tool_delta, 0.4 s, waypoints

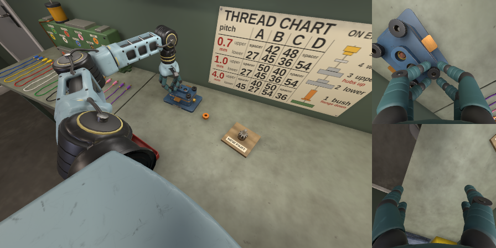R 407 252 -36, -1 100 -1, -4 1 100, 112, tips 19 -66 131, 19 66 131, -19 66 131, -19 -66 131. L -74 433 559, 0 100 0, -91 0 -42, 10, tips 19 13 131, 19 -14 131, -19 -13 131, -19 13 131. Base. Head 47 52. Camera 522, 0 79 61, 100 0 0

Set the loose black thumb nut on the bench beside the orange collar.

Ri500500500m500500500r500500500 L500500487500500522519t500512500i500489501m500488500r500512500
